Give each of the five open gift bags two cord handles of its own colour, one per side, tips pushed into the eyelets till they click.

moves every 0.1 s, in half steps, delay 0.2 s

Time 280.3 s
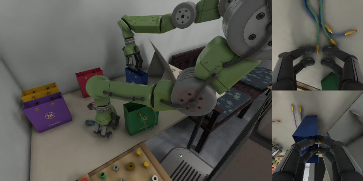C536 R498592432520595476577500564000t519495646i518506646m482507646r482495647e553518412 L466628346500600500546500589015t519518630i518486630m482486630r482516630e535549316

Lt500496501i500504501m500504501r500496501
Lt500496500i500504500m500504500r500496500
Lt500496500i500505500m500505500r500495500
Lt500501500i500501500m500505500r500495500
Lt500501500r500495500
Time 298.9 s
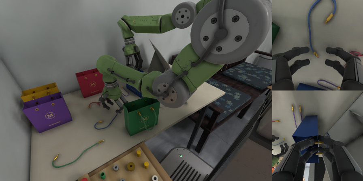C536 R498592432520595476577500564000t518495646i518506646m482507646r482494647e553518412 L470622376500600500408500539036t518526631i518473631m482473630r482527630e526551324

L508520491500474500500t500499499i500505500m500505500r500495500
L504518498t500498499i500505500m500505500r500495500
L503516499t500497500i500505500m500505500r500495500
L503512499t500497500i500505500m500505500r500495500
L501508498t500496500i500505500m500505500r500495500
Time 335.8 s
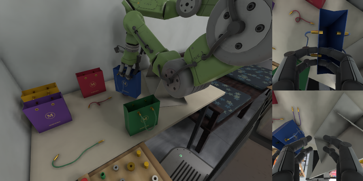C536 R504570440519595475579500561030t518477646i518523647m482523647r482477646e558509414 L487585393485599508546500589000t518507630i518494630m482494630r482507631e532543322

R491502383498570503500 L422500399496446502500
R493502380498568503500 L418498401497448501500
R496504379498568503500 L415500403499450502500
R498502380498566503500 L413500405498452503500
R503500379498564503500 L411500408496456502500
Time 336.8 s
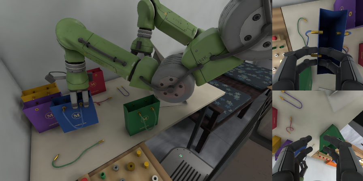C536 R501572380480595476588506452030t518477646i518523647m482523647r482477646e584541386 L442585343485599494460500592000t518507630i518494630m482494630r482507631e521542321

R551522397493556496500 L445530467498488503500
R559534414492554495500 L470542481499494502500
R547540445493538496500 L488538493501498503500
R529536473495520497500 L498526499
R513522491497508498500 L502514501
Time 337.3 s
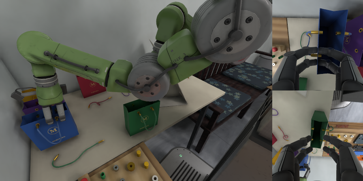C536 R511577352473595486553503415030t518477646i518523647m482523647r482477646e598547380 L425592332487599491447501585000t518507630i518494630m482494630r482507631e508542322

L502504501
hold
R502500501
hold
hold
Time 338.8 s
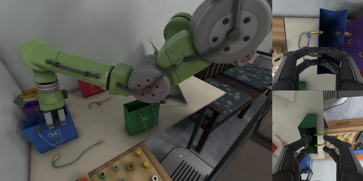C536 R515582349473595486545500411029t518478646i518523647m482523647r482477646e601548380 L424596332485599491447500585000t519507630i518494630m482494630r482507630e508543322

R499528502499502502500t500504500i500496500m500495500r500504500 Lt500502500i500498500m500498500r500502500
R501530503t500504500i500496500m500495500r500504500 Lt500503499i500498499m500498499r500503499
R503528499t500504500i500496500m500495500r500504500 L503498499t500506500i500494500m500494500r500506500
R503524499t500504500i500496500m500495500r500504500 L503480499t500510501i500488500m500489500r500511500
R503518499t500504500i500496500m500495500r500504500 L504462498t500514500i500484500m500485500r500514500
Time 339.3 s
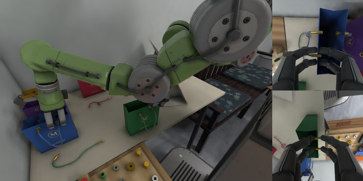C536 R514588349472595486544500410015t518484646i518515646m482515647r482483646e602549380 L424596332486599491447500585002t518510630i518492630m482492631r482509631e508543322

R504510500t500504500i500496500m500495500r500504500 L509452489504500498500t500515500i500483500m500484500r500516500
Rt500504500i500496500m500495500r500504500 L520454480506502494500t500510500r500511500
R503498499t500504500i500496500m500495500r500504500 L553476472507502493500i500494500
Rt500504500i500496500r500504500 L590506470508500491500m500497500
Rt500499500i500496500m500500499r500504500 L608528476506498490500
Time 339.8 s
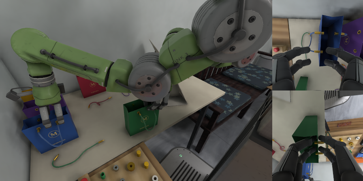C536 R514592349472595486544500410003t518491646i518510646m482508647r482489646e603550381 L426587330487599493447499585040t518528630i518473631m482473631r482527631e509541321

R504496500t500502499i500497499m500496498r500502499 L608542483504498490500
R501486503500498500500t500508496i500489495m500487494r500511495 L586568495504496490500
R498470506500492500500t500515493i500482490m500479489r500518490 L557594508501496491500
R486450522499470502500t500516492i500479488m500477487r500522488 L531606515501496491500
R473436542498446503500m500478488 L515606517502496494500
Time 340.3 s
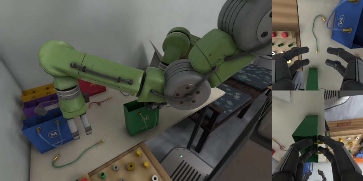C536 R514591349472595486545500410000t518492646i518506646m482506647r482492646e603550381 L450596324495600499446498584043t518530631i518471631m482471631r482529631e529545317

R467434564498430503500 L506582513502498497500
R466438580499424502500 L505554508
R471448595499430502500 L503526502
R476456605499438502500
R480466610500444500500
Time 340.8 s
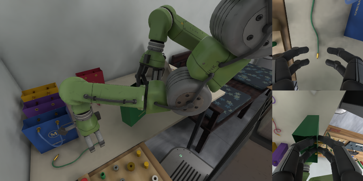C536 R508576362481594473581500442000t518493646i518506646m482504646r482492646e592545382 L455620328500600500444500583043t518530631i518471631m482470631r482529631e531549317

R482474611500450500500
R482482614502452501500
R485490614502452501500
R487502610502450501500e447428549 Le500502500
R487516606503448502500
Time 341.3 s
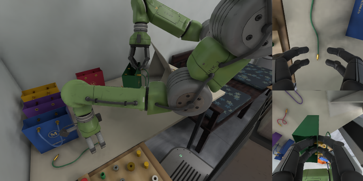C536 R502567391496594465599499488000t518493646i518506646m482504646r482492646e575530392 L455621328500600500444500583043t518530631i518471631m482470631r482529631e531550316

R489534595503448502500
R491548585504450500500
R492558573505450503500
R494564562505452503500
R497570553505458503500
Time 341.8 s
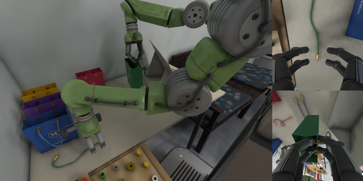C536 R498573419512594468594499534000t518493646i518506646m482504646r482492646e560516405 L455621328500600500444500583043t518530631i518471631m482470631r482529631e531550316

R497568543505466503500m500479489
R498556525502478504500
R501536510502490504500
R503520499
hold
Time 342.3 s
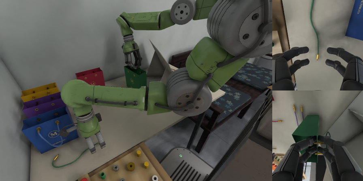C536 R497590433521595475577500563000t518493646i518506646m482504646r482492646e551515413 L455621328500600500444500583043t518530631i518471631m482470631r482529631e531550316

hold
hold
hold
L503504502500498500500t500496500i500502500m500502500r500498500
L503508502t500493500i500505500m500505500r500495500
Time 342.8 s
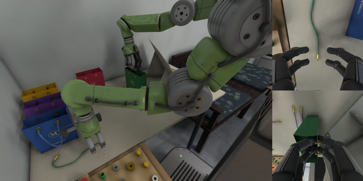C536 R497592433520595476577500564000t518494646i518506646m482504646r482492646e551516412 L455621328500600500444500583043t518530631i518471631m482470631r482529631e531550316

L504514500500498500500m500505500r500495500
L504518500500498500500i500505500m500505500r500495500
L503520502500498500500i500505500m500505500r500495500
L503518502t500499500i500505500m500505500r500495500
L502514501t500498500i500505500m500505500r500495500
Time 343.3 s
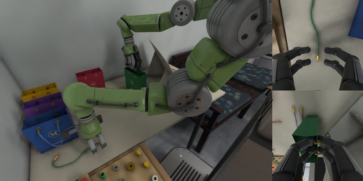C536 R497592433520595476577500564000t518494646i518506646m482504646r482492646e551516412 L456624328500600500443500582032t518523631i518476630m482475631r482524631e531550316

L503512499t500497500i500505500m500505500r500495500
L503510499t500497500i500505500m500505500r500495500
L503506499t500496500i500505500m500505500r500495500
L503504499t500496500i500505500m500505500r500495500
Lt500496500i500505500m500505500r500495500
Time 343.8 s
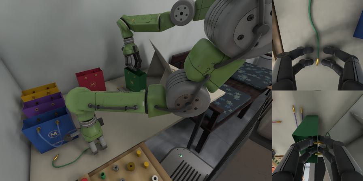C536 R497592433520595476577500564000t518494646i518506646m482504646r482492646e551516412 L456628328500600500442500582021t518520630i518483630m482483631r482517631e530551317

L503504499t500496500i500505500m500505500r500495500
Lt500496500i500505500m500505500r500495500
Lt500496500i500504500m500504500r500496500
Lt500496501i500504501m500499501r500501501
Lt500496500i500504500
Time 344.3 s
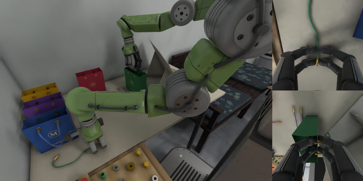C536 R497592433520595476577500564000t518494646i518506646m482504646r482492646e551516412 L455628328500600500442500582008t518514630i518490630m482490630r482510630e530551317

Lt500496500i500505500m500499500
Rt500515492m500480489 Lt500496500i500505500
Lt500496500
Lt500497498i500505497m500505498r500495498
Lt500496497i500507496m500507497r500493497
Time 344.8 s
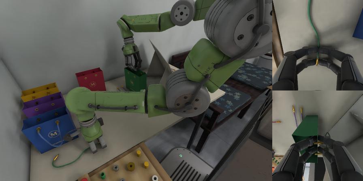C536 R497592433520595476577500564000t518494646i518506646m482505646r482492646e551516412 L455628328500600500442500582000t518509631i518494631m482489630r482511630e530551317

Li500506496m500506497r500494497
L503502499m500504498
L503490499
L508474503500498500500
L523456524499498502500i500507497m500505498
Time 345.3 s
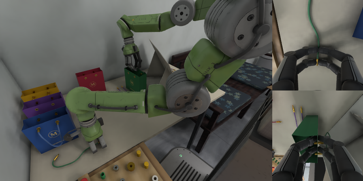C536 R497592433520595476577500564000t518494646i518506646m482505646r482492646e551516412 L455628328500600500442500582000t518509631i518494631m482491630r482509630e530551317

L541448547498498506500t500495497i500508496m500506497r500494497
L559452571497498508500i500508495m500507497r500493497
L572456588497496508500t500494496i500509494m500508496r500492496
L578458594499496509500t500493496i500510494m500509495r500491495
L579460592499496509500i500511493
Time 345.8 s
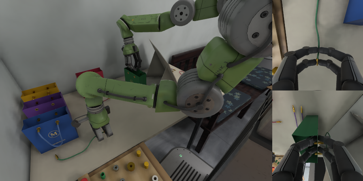C536 R497592433520595476577500564000t518494646i518506646m482505646r482492646e551516412 L463618337496600498441499581000t518509631i518495631m482491630r482509630e539550315

L579460592499496509500t500492495i500512492m500510494r500490494
L578456594500496507500i500513492m500511494r500489494
L579456592501496506500t500491494i500514491m500512493r500488493
L577454591504496505500r500487492
L574450592505496503500t500490494i500515490m500513492
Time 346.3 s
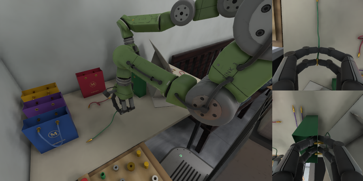C536 R497592433520595476577500564000t518494646i518506646m482505646r482492646e551516412 L483607362487599496438496579000t518509631i518495631m482491630r482509630e543548307

L563450595508498503500t500489493i500516489m500514491r500486491
L522462599510498499500m500515491r500485491
L477476604512498496500t501488492i500517488m500516490r500484490
L435492596515500495500i500518487r500483489
L410504583515502495500i500519487m500517489
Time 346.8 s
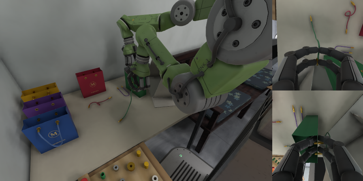C536 R497592433520595476577500564000t518494646i518506646m482505646r482492646e551516412 L499596384483599499437490577000t518509631i518495631m482491630r482509630e535547316

L402508576513502494500t500487491i500520486m500518488r500482488
L412508572512502496500i500520485m500519488r500481487
Ri500479488m500481490r500522488 L452504557510502499500t500486490i500521484m500519487
L494502539507500500500m500520487r500480486
L510500518t500485489i500522482m500521485r500479485
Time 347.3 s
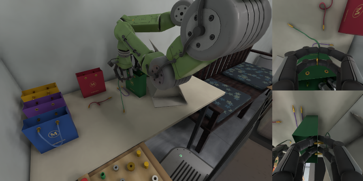C536 R497592433520595476577500564000t518494646i518506646m482505646r482492646e551516412 L478596410489599510436485576000t519509631i518495631m482491630r482509630e523546338

Li500523482
L503498499t500484488i500524481m500522484r500478484
Lr500477483
Lt500483488i500525480m500523483
Lt500483487i500525479m500524482r500476482
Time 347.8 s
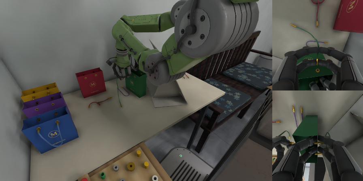C536 R497592433520595476577500564000t518494646i518506646m482505646r482493646e551516412 L477596416489599513436483575000t519508631i518495631m482491630r482509630e521545341

Lt500482486i500526478r500475481
Li500527477m500525481
Lt500481485m500526480r500474479
Li500528476m500526479
Li500528475m500527479r500473478
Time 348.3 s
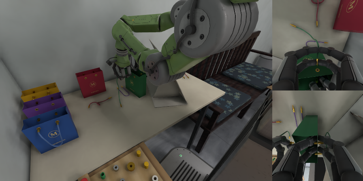C536 R497592433520595476577500564000t518494646i518506646m482505646r482493646e551516412 L477596416489598513436483575000t519508631i518495631m482491630r482509630e521545341

Lt500480484m500527478
Li500529475
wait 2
L505498503500502500500t500479482i500531471m500529475r500470474
L509498508500504500500t500478481i500532470m500530474
L513498513i500532469r500469473
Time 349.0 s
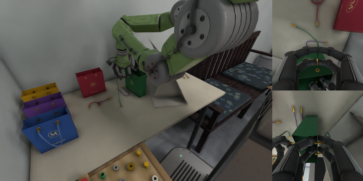C536 R497592433520595476577500564000t518494646i518506646m482505646r482493646e551516412 L477596416489598513436483575000t519508631i518495631m482491630r482509630e521545341

L516500515500502500500m500531473r500469472
L518498513500502500500t499477480i500533468m500531472
L517498511i500533467m500532471r500468471
L519496512
L520496513
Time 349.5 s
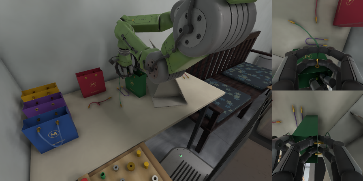C536 R497592433520595476577500564000t518494646i518506646m482505646r482493646e551516412 L480596419489599513438483577000t519508631i518495631m482491630r482509630e522544342

L519498515
Ri500477487m500479490r500519489 L516498512
L515500510
hold
Rt500512494m500477489r500517491
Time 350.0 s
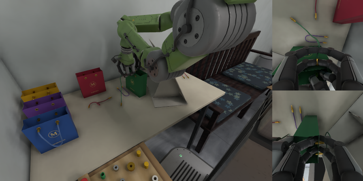C536 R497592433520595477577499564000t518496645i518508646m482507647r482495645e551516412 L482596421489598513438483577000t518508631i518495631m482491630r482509630e522544344

hold
hold
L506502502
L503502499t501478481i500532469m500531473r500469473
L499502497t501478482i500531471m500530475r500470474
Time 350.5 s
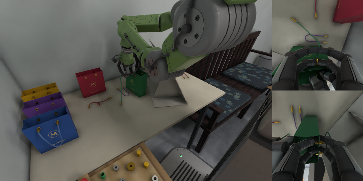C536 R498592434521595477577499564000t518496645i518508646m482508647r482496645e551516413 L483596422489598513438483577000t518508631i518495631m482491630r482509630e522544344

L497502493t500479482i500530472m500529476r500470475
Ri500475486m500477488 Lt499480483i500530473r500471476
Li500529473m500528477
Lt500480484r500472477
Li500529474
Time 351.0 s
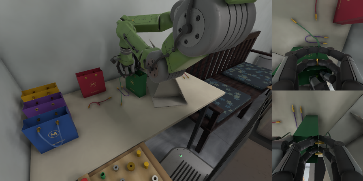C536 R497592433520595476577500564000t518495646i518507646m482506647r482494645e551516412 L482596421490599514438483577000t518508631i518495631m482491630r482509630e522544343

Lm500528478
Rt500510495i500481490m500483492r500514493 Lt501481484i500528475m500527478r500472478
Rt500503499i500493497m500494498r500505498 Lt501490490i500518484m500518486r500482486
Rt500499500i500501500m500501500r500499500 Lt500506498i500495496m500497497r500503497
Rt500499500i500501500m500501500r500499500 Lt500520500i500477499m500481500r500519500
Rt500498500i500501500m500501500r500499500 Lt500523502i500474500m500478501r500522501
Rt500498500i500502500m500502500r500498500 Lt500517502i500479502m500478502
Rt500494500i500505500m500507500r500494500 Lt500506501i500491501m500485501r500508501
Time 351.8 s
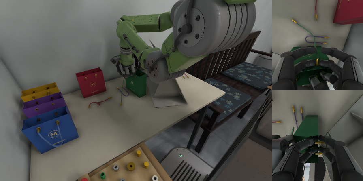C536 R497592433520595476577500564000t518493646i518509647m482508647r482492646e551516412 L482596421490599513438483577020t518520631i518484629m482482629r482518629e522544343

Rt500492500i500508500m500510499r500491500 Lm500490500r500502500
Rt500493500i500506500m500507499r500493500 Lt500499500m500498500
Lt500499499m500505500
hold
Rt500499500 Lm500505500
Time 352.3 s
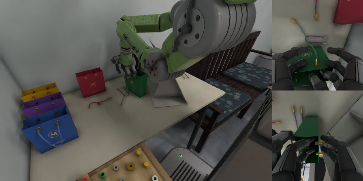C536 R497592433520595476577500564016t518484646i518516647m482517646r482484646e551516412 L482596421489599513438483577044t518530632i518470631m482464630r482530630e522544343

hold
hold
hold
hold
R504496498 L501496498
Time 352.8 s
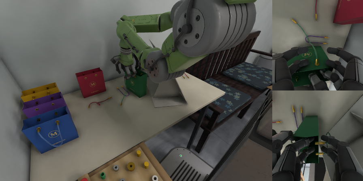C536 R497592433520595476577500564018t518483646i518517647m482517646r482483646e551516412 L482596421489599513438483577044t518530631i518470631m482470631r482530630e522544343

R504482498 L496482491499502502500
R506470494 L490468482499510502500
R522466476 L476474471498536499500
R541476455 L465492461497562498500
R548496447 L460510458494576498500
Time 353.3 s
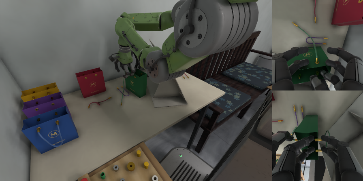C536 R497588432520595476577500564018t518483646i518517647m482517646r482483646e552516411 L480592418490599514443483581044t518530631i518470631m482470631r482530630e522544342

R543516451 L464520460494580498500
R526528469 L467526458494582498500
R510530492 L473530452494582501500
R502518501 L479534447493580503500
L486534444493580503500
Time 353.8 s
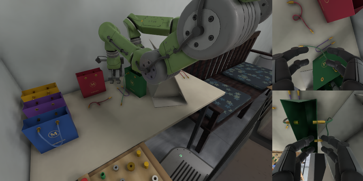C536 R507590421520595477577500564018t518483646i518517647m482517646r482483646e564522403 L470596407501599512510488599044t518530631i518470631m482470631r482530630e517543340

L497532448495582504500
R504498498 L508534458494582506500
L518536476496580507500
L526540493496580507500
L533548504496580507500
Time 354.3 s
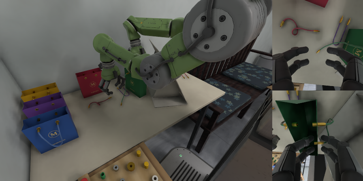C536 R506592422520595476577500564018t518483646i518517647m482517646r482483646e563523403 L468606394504600504575494566044t518530631i518470631m482470631r482530630e518543335

L537554512497576505500
L529548511500554504500
L517538506501530503500
L508522503
L503506499502502501500
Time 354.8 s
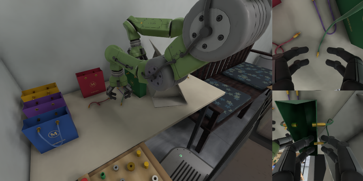C536 R506592422520595476577500564018t518483646i518517647m482517646r482483646e563523404 L476619396501600500600499510044t518530631i518470631m482470631r482530630e521545334

L501498498
hold
L501498498500500500500
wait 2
Rt500502500i500497500m500498500r500501500 L503504499500504500500t500496500i500503500m500503500r500497500
Rt500504500i500495500m500496500r500504500 L503508499500506500500t500494500i500505500m500505500r500495500
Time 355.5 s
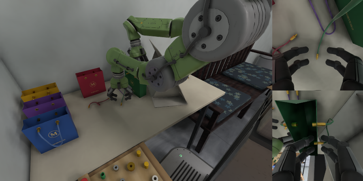C536 R506592422520595476577500564018t518483646i518517647m482517646r482483646e563523404 L476621396500600501600500507044t518530631i518470631m482470631r482530630e522546334

Rt500504500m500496500 L502514497499508502500i500505500m500505500
Rt500504500i500495500m500496500 L502520497499510502500i500505500m500505500r500495500
Rt500504500i500495500m500496500r500504500 L504520498500508500500t500498500i500505500m500505500r500495500
Rt500504500i500495500m500496500 L503518499500506500500i500505500m500505500r500495500
Rt500504500i500495500m500495500r500504500 L503514499t500498500i500505500m500505500r500495500
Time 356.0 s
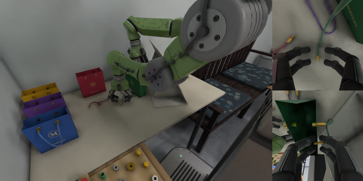C536 R506592422520595476577500564007t518488646i518511647m482513646r482487646e563523404 L476625396500600500600500500032t518524631i518476631m482476630r482524630e521546334

Rt500504500i500495500m500495500r500504500 L503512499t500497499i500505499m500505500r500495500
Rt500502500m500495500r500504501 L501510498t500496499i500505500m500505500r500495500
Rt500499500i500500499m500496500r500504500 L501508498t500496500i500505500m500505500r500495500
R504502498t500504498i500494497m500496498r500504498 Lt500496500i500505500m500505500r500495500
Rt500510496i500485493m500488494r500512494 Lt500497500i500505500m500505500r500496500
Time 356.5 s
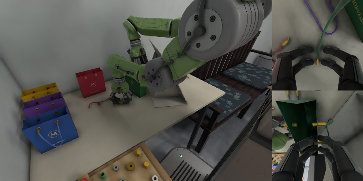C536 R506592422520595476577500564000t518492647i518507648m482507647r482491647e563523404 L476628396500600500600500498020t518520630i518483630m482483630r482517630e521546335

R501502498t500516493i500478489m500480489r500519489 Lt500496500i500505500m500505500r500496500
Rt500516492i500477487m500479488r500521488 Lt500496501i500504501m500504501r500496501
Lt500496501i500504501m500504501r500496501
Rr500520489 Lt500496500i500504500m500505500r500498500
Ri500477488 Lt500496500i500505500m500499500r500501500
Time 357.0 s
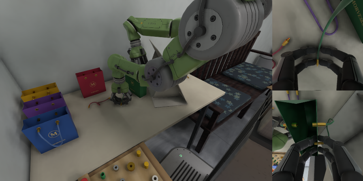C536 R506592421520595476577500564000t518493646i518506646m482506646r482493646e563523403 L476628396500600500600500498007t518514630i518490630m482490631r482511630e521546335

Lt500496500m500499500
Lt500495500i500505500
Li500505500
Lt500500499i500501500m500501500r500499500
Lt500496497i500507496m500507497r500493497
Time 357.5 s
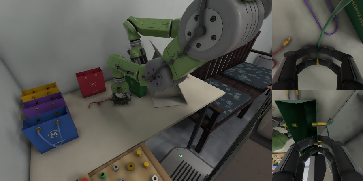C536 R506592421520595476577500564000t518493646i518506646m482506646r482493646e563523403 L476628396500600500600500498000t518509631i518493631m482490631r482511631e521546335

Lt500495497i500508495m500508496r500492496
L505502496t500494497i500509495m500508496
L505490496t500496498i500506497m500505498r500495498
L504472498500494500500
L503454502501468498500i500507496m500505497
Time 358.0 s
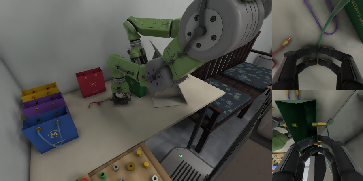C536 R506592422520595476577500564000t518493646i518506646m482506646r482493646e563523403 L476628396500600500600500498000t518509630i518494631m482492630r482510630e521546335

L504448505500442496500t500495497m500506496r500494496
L507454507502424494500i500509495m500507496r500493496
L507460507502416494500t500494496m500508495r500492495
L508464505504414493500i500510494m500509495r500491495
L508466505504414493500t500493496i500511493m500510494
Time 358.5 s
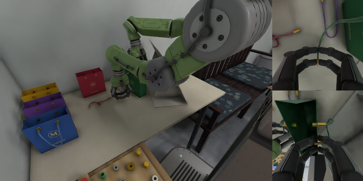C536 R506592422520595476577500564000t518493646i518506646m482506646r482493646e563523403 L478617397503600502591497542000t518509631i518494631m482492630r482510630e522546334

R503500499 L508466505505414496500i500512493r500490494
L507464507505414496500t500492495m500511493r500489493
L510466506507414497500i500513492m500512493r500488493
L510466506506414499500t500491494i500514491m500513492r500487492
L510466506506414499500
